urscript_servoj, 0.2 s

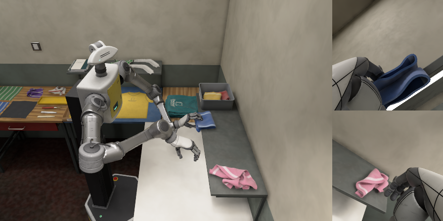R joints 57 88 -63 132 42 -59 75, 615 -337 496, 18 0 -98, 98 1 18, 59, tips 12 13 134, 24 88 136, 6 89 135, -11 89 131. L joints 29 34 -70 81 -80 -81 125, 658 169 308, 96 15 -22, -22 -4 -97, 56, tips 13 -15 134, 25 -87 135, 7 -87 135, -11 -87 131. Torso joints 943. Base. Camera 649 -1256 1485, -13 79 -61, 99 16 0
servoj([1.0008, 1.5320, -1.1031, 2.2994, 0.7331, -1.0266, 1.3079]) # right
rq_move(110) # right
set_thumb([0.012, 0.013, 0.134]) # right
set_index([0.024, 0.088, 0.136]) # right
set_middle([0.006, 0.089, 0.135]) # right
set_ring([-0.011, 0.089, 0.131]) # right
servoj([0.5055, 0.5989, -1.2274, 1.4079, -1.3913, -1.4144, 2.1871]) # left
rq_move(118) # left
set_thumb([0.013, -0.015, 0.134]) # left
set_index([0.025, -0.087, 0.135]) # left
set_middle([0.007, -0.087, 0.135]) # left
set_ring([-0.011, -0.087, 0.131]) # left
set_torso([0.943])
set_base([0.000, 0.000, 0.0000])

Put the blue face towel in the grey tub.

servoj([0.5055, 0.6004, -1.2265, 1.4122, -1.3888, -1.4122, 2.1836]) # left
rq_move(136) # left
set_thumb([0.013, -0.019, 0.134]) # left
set_index([0.025, -0.083, 0.135]) # left
set_middle([0.007, -0.083, 0.135]) # left
set_ring([-0.011, -0.083, 0.131]) # left
set_base([0.000, 0.000, -0.0003])
